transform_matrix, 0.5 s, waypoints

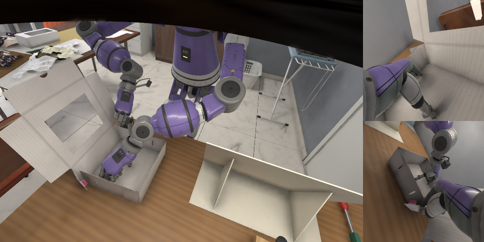R 422 -61 81, 22 -23 -95, 78 63 3, 0, tips 15 41 124, 17 53 125, 7 44 63, -10 42 56. L 582 58 13, -1 -11 -99, -97 23 -1, 67, tips 15 11 122, 15 -98 125, 6 -43 74, -10 -40 66. Base. Camera 797 402 607, -67 -34 -66, -52 85 10
right matrix: -0.585 0.780 0.223 0.422 0.746 0.625 -0.228 -0.061 -0.317 0.033 -0.948 0.081; gripper: 0.000; thumb: 0.015 0.041 0.124; index: 0.017 0.053 0.125; middle: 0.007 0.044 0.063; ring: -0.010 0.042 0.056
left matrix: -0.231 -0.973 -0.012 0.582 -0.967 0.230 -0.109 0.058 0.109 -0.013 -0.994 0.013; gripper: 0.067; thumb: 0.015 0.011 0.122; index: 0.015 -0.098 0.125; middle: 0.006 -0.043 0.074; ring: -0.010 -0.040 0.066
base: 0.000 0.000 0.000

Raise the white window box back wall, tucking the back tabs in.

right matrix: -0.622 0.718 0.313 0.415 0.642 0.696 -0.322 -0.032 -0.449 0.001 -0.893 0.073; thumb: 0.017 0.050 0.120; index: 0.018 0.044 0.121
left matrix: -0.223 -0.975 -0.013 0.578 -0.969 0.223 -0.109 0.059 0.109 -0.011 -0.994 -0.001; gripper: 0.052; thumb: 0.019 0.008 0.122; index: 0.015 -0.091 0.127; middle: 0.006 -0.043 0.073
